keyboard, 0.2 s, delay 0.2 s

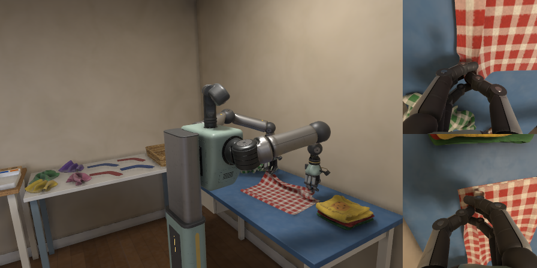R 608 639 1403, 1 100 -1, -85 0 -53, 0, tips 0 0 140, 23 -2 142, 0 16 148, -23 -1 142. L 432 637 1690, 0 100 0, -87 0 -49, 0, tips 0 0 141, 23 6 142, 0 -13 148, -23 3 142. Base. Camera 1559, -1 21 98, 100 5 0

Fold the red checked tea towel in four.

R> thumb 0 1 0 index 0 -2 -1 middle 0 -1 -1 ring 0 -2 -1
